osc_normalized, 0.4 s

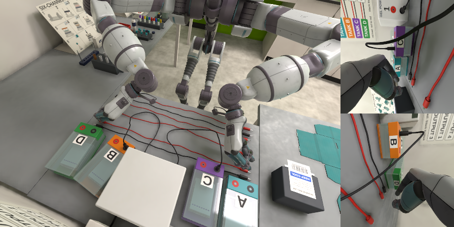R 856 -305 71, 4 -82 -57, 100 0 7, 5, tips 21 40 153, 24 76 155, 8 54 93. L 857 323 73, 22 79 -57, -97 23 -6, 5, tips 21 -40 153, 24 -77 155, 8 -54 93. Base. Camera 1173 101 632, -60 -17 -78, -33 94 4

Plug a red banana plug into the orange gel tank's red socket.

[0.002, -0.003, -0.093, 0.000, 0.000, 0.000, 0.91, 0.000, 0.000, 0.000, 0.000, 0.000, 0.000, 0.000, 0.000, 0.000, 0.001, -0.001, -0.096, 0.001, -0.001, 0.043, 0.90, 0.000, 0.000, 0.000, 0.000, 0.000, 0.000, 0.000, 0.000, 0.000, 0.000, 0.000, 0.000]
